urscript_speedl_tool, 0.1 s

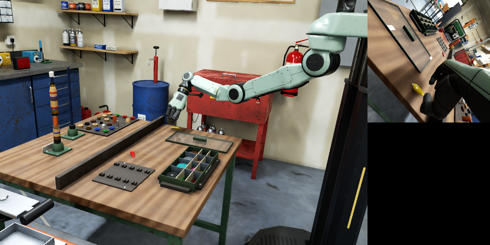R -30 522 1572, -29 96 8, -25 0 -97, 16, tips 22 32 129, 23 81 130, 8 52 89, -13 48 79. Base. Camera 562, 2 32 95, 100 -5 0

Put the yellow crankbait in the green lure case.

speedl(in_tool([0.045, -0.001, 0.040, 0.00, 0.00, 0.00]), a=5)
rq_move(220)
set_thumb([0.000, 0.000, 0.000])
set_index([0.000, 0.000, 0.000])
set_middle([0.000, 0.000, 0.000])
set_ring([0.000, 0.000, 0.000])
set_base([0.000, 0.000, 0.00])
